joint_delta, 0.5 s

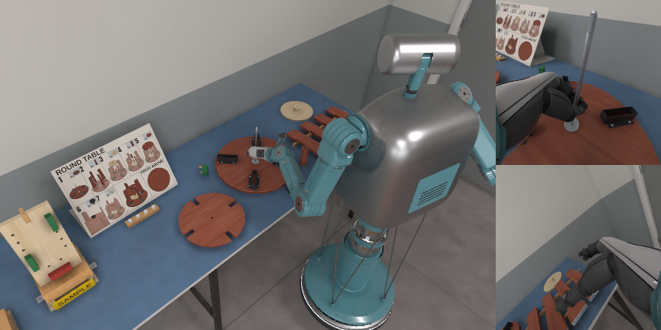R joints -46 13 43 130 104 -32 14, 303 -378 253, 66 70 -25, 72 -69 -2, 96, tips 15 -12 123, 21 106 124, 4 106 125. L joints 3 13 -12 98 -29 -46 112, 531 273 78, 70 -32 -64, -42 -91 0, 0, tips 13 -45 122, 22 -49 125, 4 -51 124. Torso joints 343. Base. Camera -575 898 1216, 63 -34 -70, -45 -89 2

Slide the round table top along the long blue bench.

L478497502522493497500500t500502500i500498500m500498500 B500500500
